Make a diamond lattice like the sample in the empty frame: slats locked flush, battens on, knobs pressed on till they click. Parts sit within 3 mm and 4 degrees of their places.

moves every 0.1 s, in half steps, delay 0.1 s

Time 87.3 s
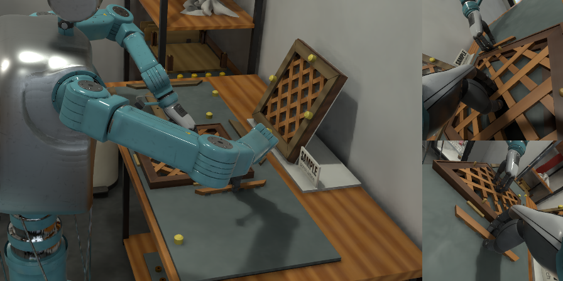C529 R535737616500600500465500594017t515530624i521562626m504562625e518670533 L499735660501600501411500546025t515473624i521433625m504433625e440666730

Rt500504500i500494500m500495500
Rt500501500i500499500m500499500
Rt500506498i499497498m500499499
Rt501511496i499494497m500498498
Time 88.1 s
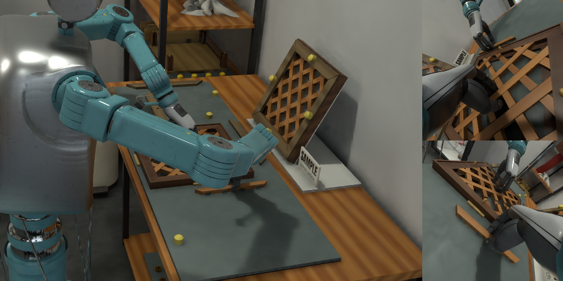C529 R535737616500600500465500594011t515533624i521559625m504559625e518670533 L499735660501600501411500546025t515473624i521433625m504433625e440666730

R500456500t501511497i500491497 L499456502496498503500t500504500i500496500m501497500
R498444504500498500500 L498444514497492501500t500508500i500492500m501492500e488460512
R493444514500492500500 L494446535500480500500m500493500
R477458547500470500500 L490466575500460500500
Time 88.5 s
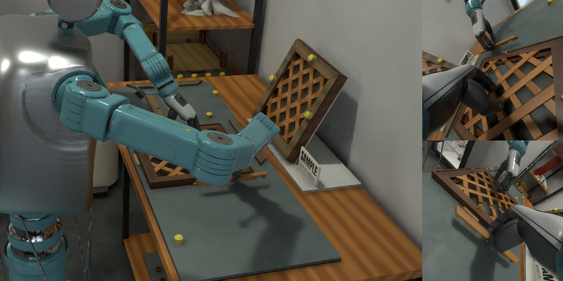C529 R535728617500600500464500593011t515532624i521559625m504559625e518667532 L498726662500600500409500542035t515478624i521428625m504428625e438661732

R462476579500448500500e525496592 L484488608500442500500
R451490601500438500500e522502624 L481500626500432500500
R450496603498436499500e510506636 L481502626500432500500
R452500595500440500500e497508634 L482500625500432500500
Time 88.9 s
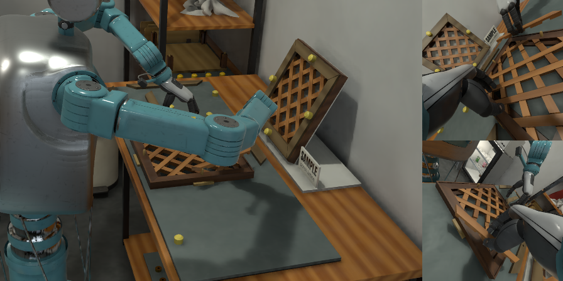C529 R526723636500600500428500569011t515532624i521559625m504559625e522666556 L494723688500600500400500495040t515481624i521425625m504425625e420659740

R459504580500448500500 L481500626500430500500
R471520555500464500500 L481500626502430501500
R484534532501480498500 L481500626502432501500e462494506
R494532513501492498500 L482500625502432501500e471492504
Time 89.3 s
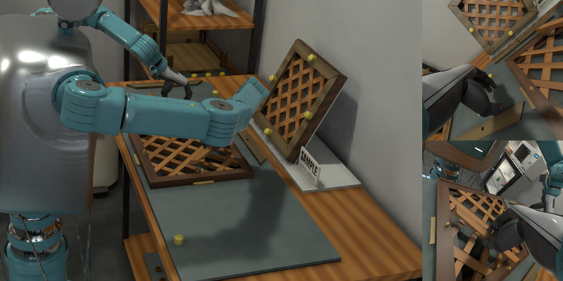C529 R519726648500600500412500547011t515532624i521559625m504559625e520668574 L490723712500600500412500452040t515481624i521425625m504425625e411660742

R498520504 L482500625502430501500e479498503
R500512500 L482500625500430500500e488500501
L482500625500432500500e497496501
R501502498 L482500625502432501500
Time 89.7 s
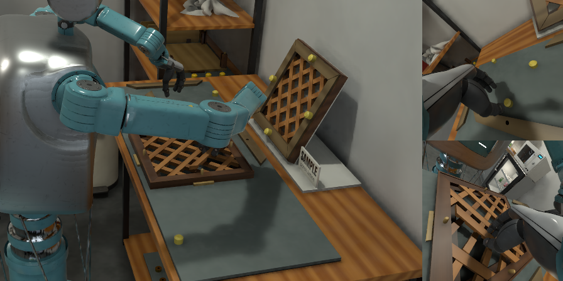C529 R519730649500600500411500545011t515532624i521559625m504559625e518670577 L487723738501600499448500415040t515481624i521425625m504425625e406659742

L481500626502432501500
L482500625502432501500
L482500625502432501500
L483506618502434501500e548504492
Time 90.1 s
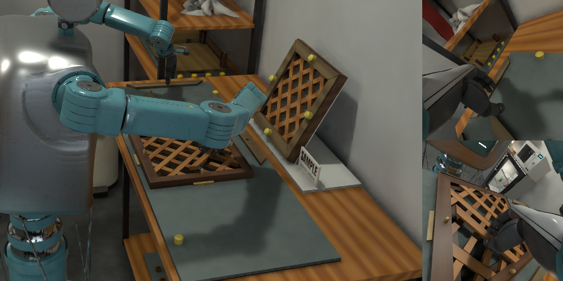C529 R519730649500600500411500545011t515532624i521559625m504559625e519670576 L482723765500600499496499400040t515481624i521425625m504425625e408659742

L486514607500440500500e559506488
L492524567503464499500
L497534525502486501500
L500526504502498501500
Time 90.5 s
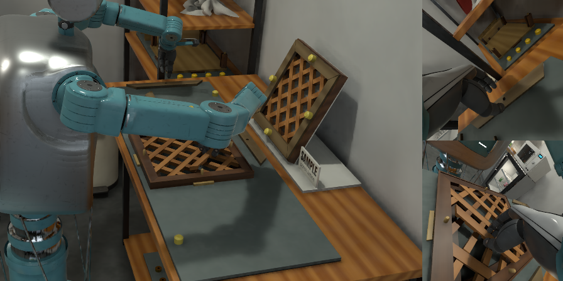C529 R519730649500600500411500545011t515532624i521559625m504559625e519670576 L479727784500600500531500405040t515481624i521425625m504425625e418660740

L502514501
L502506501
hold
hold
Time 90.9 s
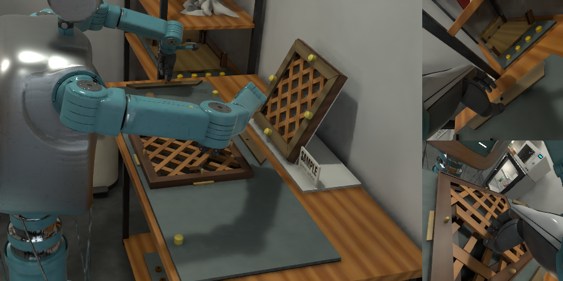C529 R519730649500600500411500545011t515532624i521559625m504559625e519670576 L479730784500600500531500405040t515481624i521425625m504425625e419662740

hold
R500504500500498500500 L501516498
R500510500500496500500 L501530498
R500512500 L500532500
R500512500 L502526501t500498500i500502500m500503500
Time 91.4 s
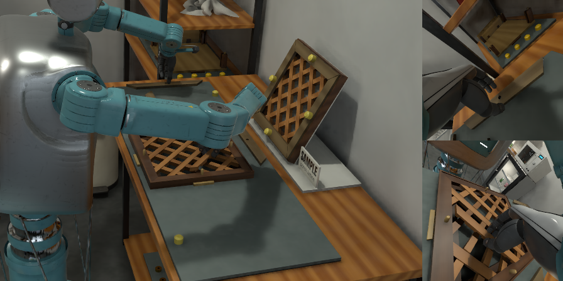C529 R519732649500600500410500544011t515532624i521559625m504559625e518671577 L480734784500600500531500405040t515481624i521425625m504425625e420664739

R503508499 L500518500t500495500i500504500m500505500
R505504498 L500510500i500504500m500505500
R506502496 Li500504500m500505500
R504502497 Lt500497500i500504500m500505500
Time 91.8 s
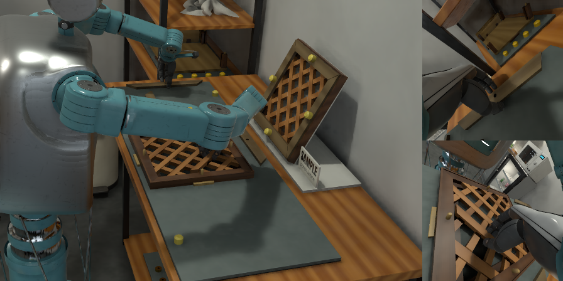C529 R520733649500600500410500544011t515532624i521559625m504559625e518672577 L480737784500600500531500405032t515477624i521429625m504430625e421666739

R504504497 Li500504500m500505500
R503506499 Lt500502500i500504500m500499500
R500506500 Lt500501500i499500500m500501500
R499506502 Lt500494499i500502499m500502499
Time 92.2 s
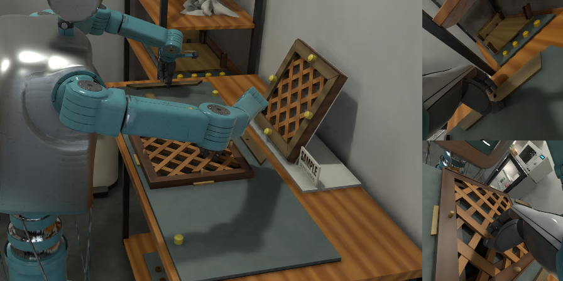C529 R520734649500600500410500544011t515533624i521559625m504559625e518672577 L480737784500600500531500405029t515477624i521433625m504433626e421666739

R499508502 Lt501488498i500505499m500505499
R500508500t500509497i500495498 Lt501486497i500508498m500505498
Rt500503499i500498499m500499499 Lt501488497
R500502500t500499500i500501500m500501500 Li500508498m501506498
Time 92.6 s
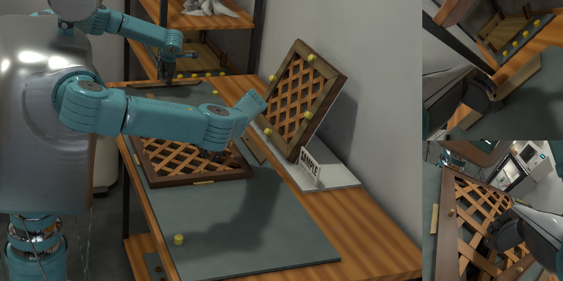C529 R520735649500600500410500544011t515532624i521559625m504559625e518673578 L480737784500600500531500405027t515475624i521433625m504433625e421666739

Rt500499500i500501500m500502500
Rt500498500i500502500m500502500
Rt500498500i500502500m500503500 Li499508498
Rt500496500i500506500m500506500
hold
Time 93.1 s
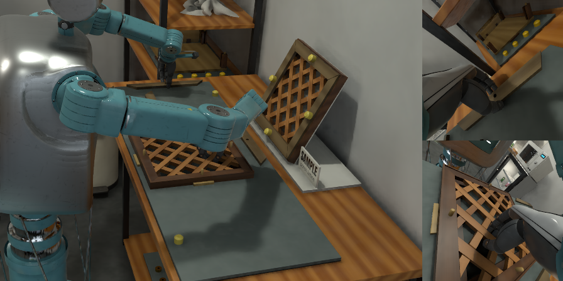C529 R520736649500600500410500544017t515530624i521561625m504562625e518673578 L480737784500600500531500405026t515475624i521434625m505434625e421666739

Rt500498500
hold
hold
hold
R500480500
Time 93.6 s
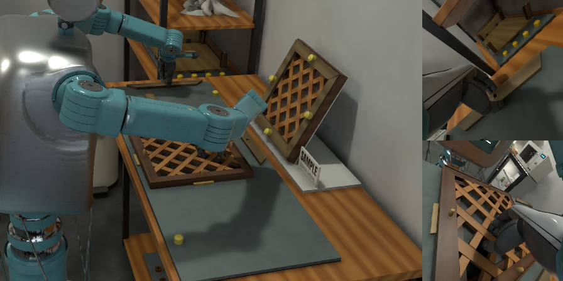C529 R520736649500600500410500544025t515527624i521566625m504567625e518673578 L480737784500600500531500405026t515475624i521434625m505434625e421666739

R500458500m501500500
R500448500 L500500500
R500454500e507470495
R500470500
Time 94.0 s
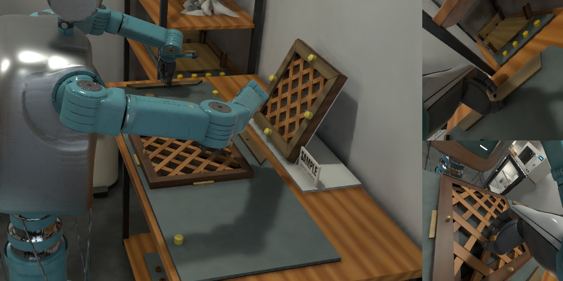C529 R520726649501600500410500544025t515527624i521566625m504567625e519668576 L480737784500600500531500405026t515475624i521434625m505434625e421666739

hold
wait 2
Rt500499501i500502501
Rt500491502i500512502m500506501
Rt500478502i501523502m500519503
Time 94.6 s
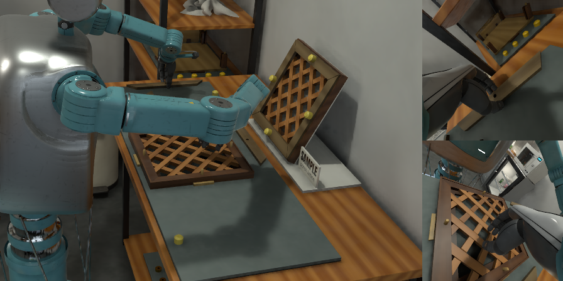C529 R520725649500600500410500544025t515526624i522567625m504567625e519667576 L480737784500600500531500405026t515475624i521434625m505434625e421666739

Rt501469500i502533499m501530502
Rt501471497m502530499
Ri501515496m502521497
Ri501506498
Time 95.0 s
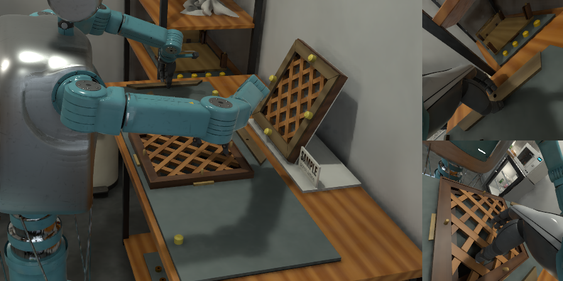C529 R520725649500600500410500544087t515496625i523600626m505596627e519667576 L480737784500600500531500405026t515475624i521434625m505434625e421666739

hold
Ri500501500
Rt500502501i500498501m500499500
R498496486t500510501i500489501m500493500 L500486500
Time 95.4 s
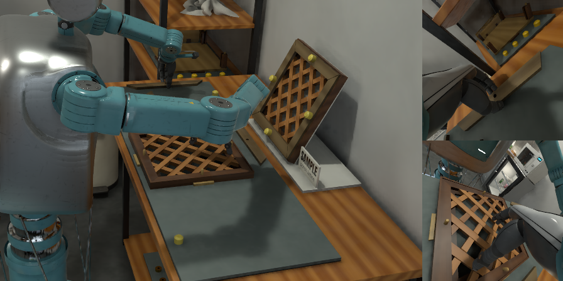C529 R520725649500600500410500544096t515488623i524606624m507606625e519667576 L480737784500600500531500405026t515475624i521434625m505434625e421666739

R492490465t500512501i500488501m500488500 L500464500
R489490444t500513501i500489500m500487500 L502444496
R486496427t500508500i500489500m500488500 L503438493500502500500
R484500419i500488500m500488500 L517450466500514500500
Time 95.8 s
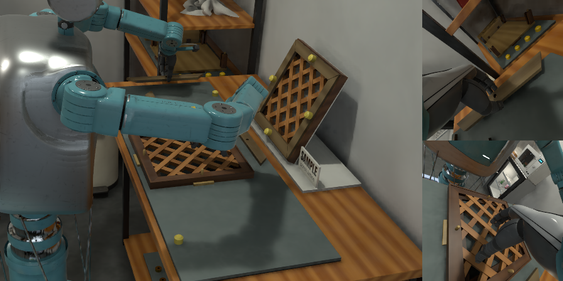C529 R519723640501600500410501544075t515503627i524592625m506593625e521667568 L480729783500600500531500405026t515475624i521434625m505434625e419663740

R483500416499500502500t500502498i500488500m500488500e502494414 L536470426500530500500e491480505
R485500417499508502500t500508499i500489500m500488500e497490410 L550484397500540500500e502486501
R485500417499520502500t500512500i500488500m500488500 L553496386500542500500e512494497
R483500416499526502500t500512500i500495500m500495500 L555500382499544502500e520500494
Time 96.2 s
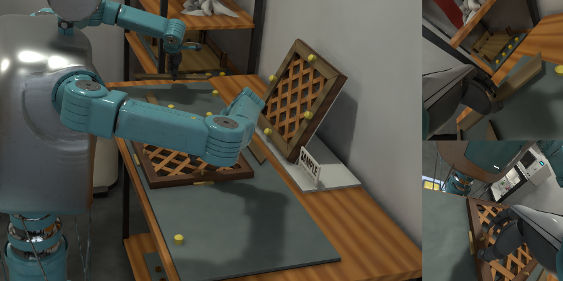C529 R515723622501600500412500548053t515509624i524577626m506578625e522666549 L488723767500600501509501400026t515475624i521434625m505434625e418659740

R483500416499528502500t500511500i500496500m500495500 L557500383499546502500e529500492
R485500417499530502500t500501500i500498500m500499500 L556500385498546499500e534502490
R485500417500530500500t500503499i500495499m500495499 L557500383498544499500e540502486
R485500417500530500500t500503500i500499500m500498500 L557500383498544499500e546502482
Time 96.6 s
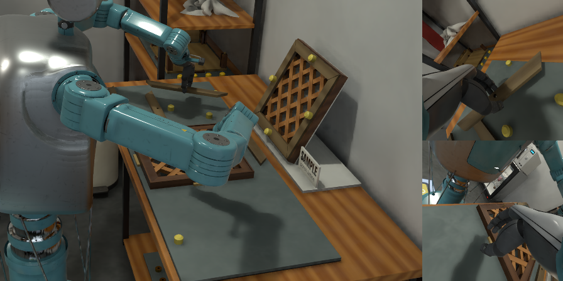C529 R512723604500600500424500566038t515518624i524571626m506572625e516664526 L500723742500600501475501403026t515475624i521434625m505434625e423659739

R485500417499530502500t500504500 L557500383500546500500e551502478
R485500417499530502500t500500501i500501500 L556500385500546500500e555502473
R483500416500530500500t500505499i500498499m500497499 L556500385497544501500e557502470
R483502416500530500500t500502500i500501500m500501500 L555500382497544501500e559502466
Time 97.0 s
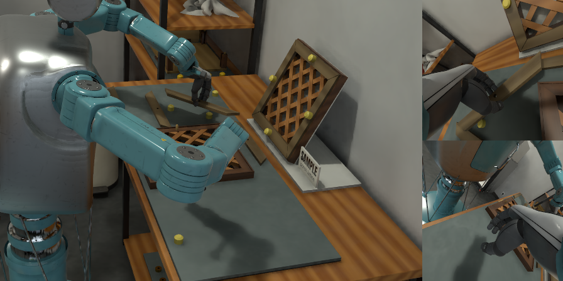C529 R508723587500600500441500581034t516521624i524570625m506570625e503661506 L512723717500600501445501417026t515475624i521434625m505434625e434660734

R485502417499528502500i500501500m500501500 L555498382500546500500e559502460
R485500417499528502500 L556500385500546500500e559502455
R483500416500530500500 L556500385498544499500e557502452
R483502421500530500500 L553500386498544499500e557504447
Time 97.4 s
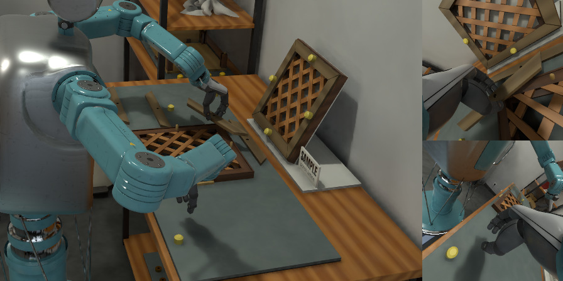C529 R505723569500600500460500592032t516523624i524570625m506570625e485657491 L524723692499600500420500439026t515475624i521434625m505434625e447660725

R486506424500526500500 L554498388499544497500e554504444
R489514444499520502500 L545502406501536498500e542506449
R494524471 L533508432500526500500e530508461
R499526493 L518514462498516499500e518508476
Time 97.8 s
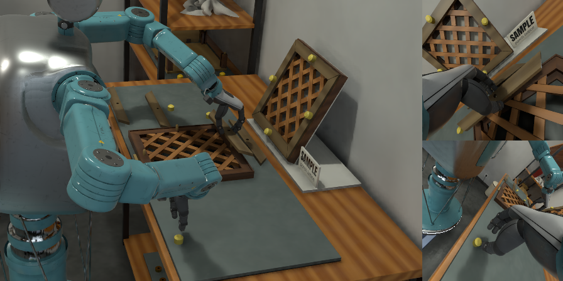C529 R502726555500600500477500597032t516523624i524570625m506570625e466653483 L535724669500600501406500466026t515475624i521434625m505434625e460661712

R500520500 L507516486e507510490
R502510501 L501512498
R500506500
L501504503
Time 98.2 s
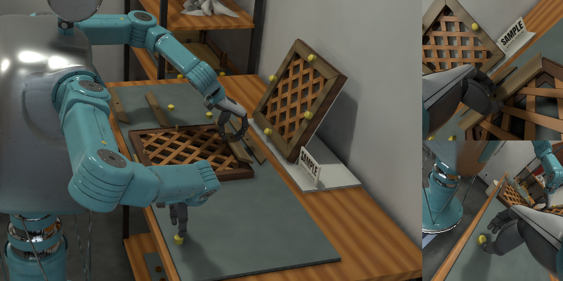C529 R502729555500600500477500597032t516523624i524570625m506570625e467653484 L536726667500600500405500469026t515475624i521434625m505434625e461663711

hold
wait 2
R500500500 L500502500
L500504500500502500500
L500506500
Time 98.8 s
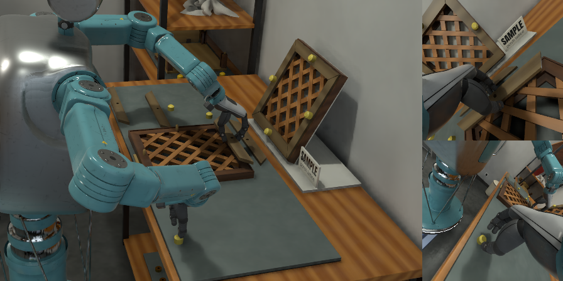C529 R502729555500600500477500597032t516523624i524570625m506570625e468653484 L536727667500600500405500469026t515475624i521434625m505434625e461663711

L500508500
L500508500
L500508500
hold
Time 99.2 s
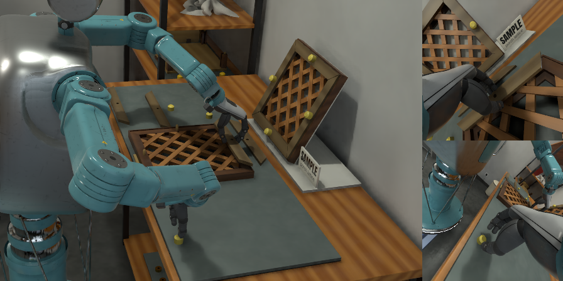C529 R502729555500600500477500597032t516523624i524570625m506570625e468653484 L536729667500600500405500470026t515475624i521434625m505434625e461664711

hold
hold
L500506500500498500500
L500512500498496499500
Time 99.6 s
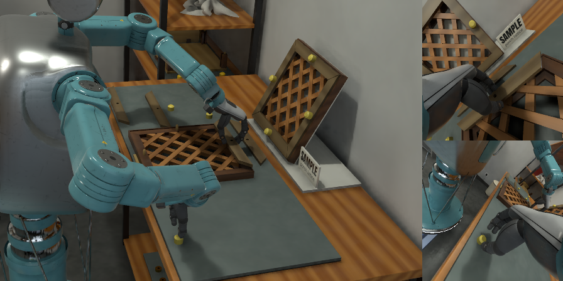C529 R502729555500600500477500597032t516523624i524570625m506570625e468653484 L536729667500600500405500470026t515475624i521434625m505434625e461665711

L500514500
L500510500
L500506500500504500500
L500502500500506500500
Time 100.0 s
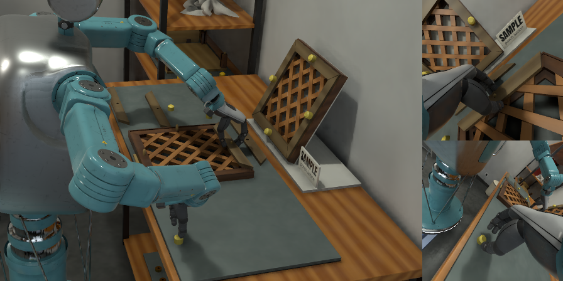C529 R502729555500600500477500597032t516523624i524570625m506570625e468653484 L536732667501600499405500468026t515475624i521434625m505434625e461666710

L497502501500506500500t500487497i500507498m499504499
L498500499500506500500
L500500500502502501500
L500502500502498501500t501490498i500505499m500503499
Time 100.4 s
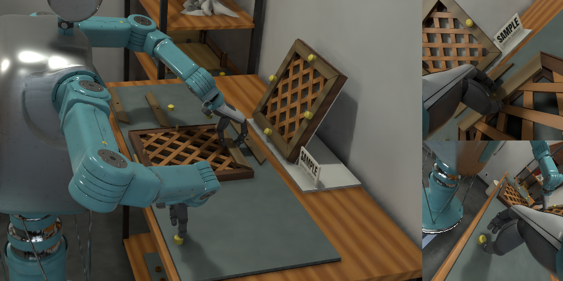C529 R502729555500600500477500597032t516523624i524570625m506570625e468653484 L536732667501600499404501473026t515476624i521434625m503434625e460666711

Lt500497500i500502500m500501500
Lt500501500i500499500m500499500
Lt500501500i500499500
Lt500501500i500498500m500498500
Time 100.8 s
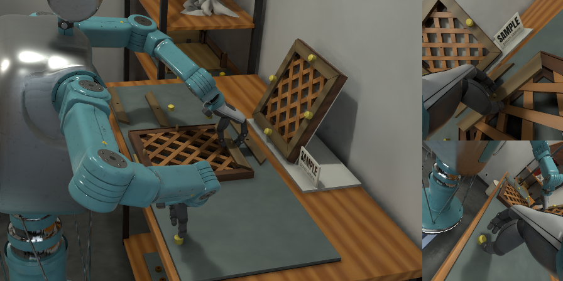C529 R502729555500600500477500597032t516523624i524570625m506570625e468653484 L536732667501600500404501472029t515477624i521433625m503434625e460666711

Lt500502500i500497500m500497500
Lt500504500i500494500m500492501
Lm501491501
Lt500501500m501492500
